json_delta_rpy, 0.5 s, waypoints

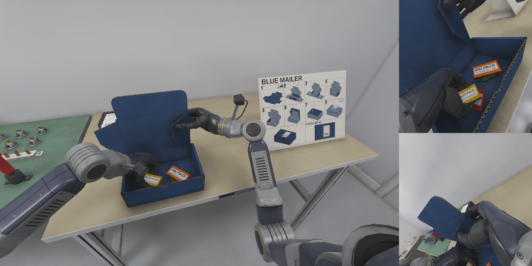R 564 -69 1052, 1 99 -11, 100 -1 0, 21, tips 16 26 124, 21 60 123, 4 62 123, -12 63 121, -27 66 109. L 493 47 888, -5 -16 -99, -86 50 -3, 35, tips 15 -18 124, 21 -68 125, 5 -68 125, -13 -69 122, -27 -64 109. Base. Camera 115 -22 1363, 76 -20 -62, -26 -97 0

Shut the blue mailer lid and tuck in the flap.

{"right": {"position": {"x": 0.7, "y": -0.3, "z": -16.3}, "rotation": {"roll": 0.3, "pitch": -0.1, "yaw": 0.0}, "grip": 0.00, "thumb": {"thumb_x": 0.3, "thumb_y": 23.8, "thumb_z": -7.8}, "index": {"index_x": -1.7, "index_y": -27.6, "index_z": -6.8}, "middle": {"middle_x": 0.8, "middle_y": -19.9, "middle_z": -1.8}, "ring": {"ring_x": 0.0, "ring_y": -3.7, "ring_z": -0.6}, "little": {"little_x": -0.2, "little_y": -15.8, "little_z": 0.1}}, "left": {"position": {"x": -0.7, "y": 0.3, "z": -8.2}, "rotation": {"roll": 0.0, "pitch": 0.2, "yaw": 0.1}, "grip": 0.20, "thumb": {"thumb_x": 1.7, "thumb_y": -20.9, "thumb_z": -4.0}, "index": {"index_x": -0.6, "index_y": 11.5, "index_z": -3.0}, "middle": {"middle_x": 0.0, "middle_y": 5.7, "middle_z": -1.1}, "ring": {"ring_x": 0.2, "ring_y": 1.2, "ring_z": -0.6}, "little": {"little_x": 0.1, "little_y": -0.4, "little_z": 0.0}}, "base": {"forward": -0.1, "left": 0.0, "turn_left": 0.0}}
